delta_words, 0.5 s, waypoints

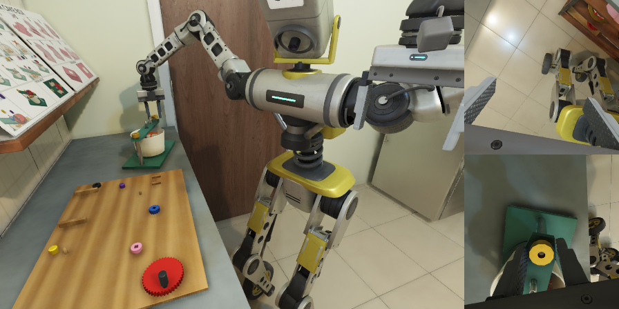R -363 297 1025, 0 100 -1, 92 0 39, 36. L 257 132 339, 0 100 0, -67 0 74, 110. Base. Camera 441, -1 44 90, 100 3 0

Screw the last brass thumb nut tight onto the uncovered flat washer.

R right 0 ccw 61 tipleft 1 close 1 L left 1
